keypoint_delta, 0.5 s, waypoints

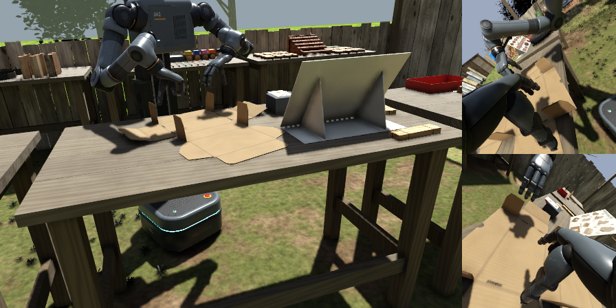R -231 284 1220, 0 100 1, 92 0 39, 71, tips 17 -13 122, 29 106 124, 6 44 75, -13 40 67. L -84 269 1463, -8 99 -8, 73 11 67, 96, tips 17 13 122, 29 -106 123, 6 -107 124, -18 -107 121. Base. Camera 1249, -2 39 92, 100 4 0

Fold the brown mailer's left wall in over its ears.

R540556526500498500492501496t500500500i500499501m500500500r500500500 L446523522526485444560509511t500480502i498526501m500522500r502520500
